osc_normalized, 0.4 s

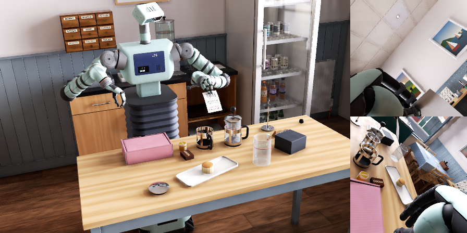R 402 -240 291, 6 6 -100, 70 71 9, 12, tips 13 27 104, 17 52 105, 3 51 105. L 487 216 313, 83 0 -56, -56 0 -83, 0, tips 13 -34 103, 18 -42 105, 4 -43 104. Base. Camera 2104 -432 897, -89 25 -38, 29 95 -6

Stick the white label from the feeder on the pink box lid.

[-0.001, -0.002, 0.000, 0.000, 0.000, 0.000, 0.70, 0.000, 0.000, 0.000, 0.000, 0.000, 0.000, 0.000, 0.000, 0.000, -0.042, -0.511, -0.296, -0.001, 0.000, -0.064, 1.00, 0.000, 0.000, 0.000, 0.000, 0.000, 0.000, 0.000, 0.000, 0.000, 0.000, 0.000, 0.000]
